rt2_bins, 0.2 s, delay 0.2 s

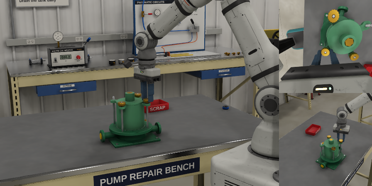R 562 87 174, 0 -1 -100, 100 -5 0, 28. Camera -557 1069 544, 74 -63 -23, -65 -76 -2

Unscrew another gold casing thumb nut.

0 128 128 128 128 128 216 213
